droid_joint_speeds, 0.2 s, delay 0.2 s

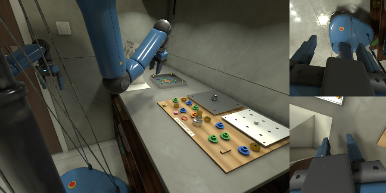R joints 21 2 126 19 -112 17, 454 -287 152, 32 20 -93, -41 -85 -33, 40. L joints 15 -30 135 0 -105 -1, 242 260 46, 0 0 -100, 25 -97 0, 94. Torso joints 743. Base. Camera -293 -485 377, 84 29 -46, 33 -94 1

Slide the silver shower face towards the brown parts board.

[-0.15, 0.47, -0.78, -0.57, 0.00, 0.53, 0.73, -0.01, 0.01, -0.01, 0.00, -0.01, 0.01, 0.00, 0.000, 0.000, 0.000, 0.00]
